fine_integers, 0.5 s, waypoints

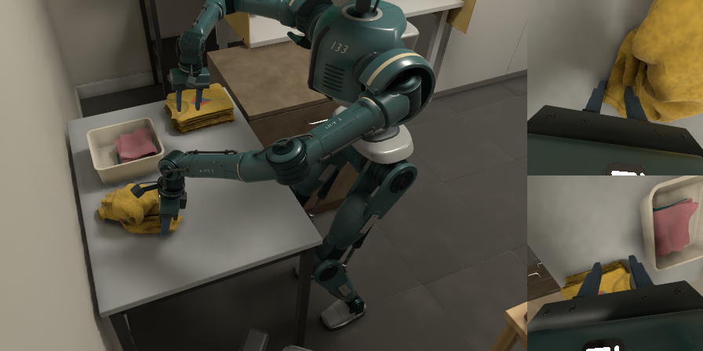R 447 -246 153, 17 -1 -99, 99 -3 17, 48. L 621 80 19, 26 -1 -97, -22 -97 -5, 34. Base. Camera 694 967 988, -28 -68 -68, -92 38 0
44748,-24630,15347,21661,21005,1748,4801,62124,8030,1920,-30783,3543,-4042,3389,0,0,0

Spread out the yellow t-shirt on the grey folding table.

44813,-24628,15368,21740,21078,1663,4801,62171,8180,1511,-30736,3403,-4023,2608,5,1,1
